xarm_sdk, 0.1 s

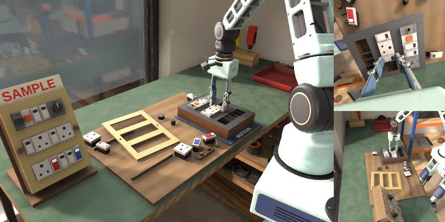R 391 -287 85, 0 0 -100, 98 -18 0, 43. Base. Camera -5 668 611, 48 -73 -49, -83 -56 2
arm.set_servo_cartesian([391.2, -287.4, 84.9, 180.0, 0.1, 79.5])
arm.set_gripper_position(263)
base.move(0.0, 0.0, 0.0)

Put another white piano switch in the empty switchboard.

arm.set_servo_cartesian([390.6, -286.6, 84.9, 180.1, 0.1, 79.5])
arm.set_gripper_position(332)
base.move(-0.1, -0.1, 0.0)
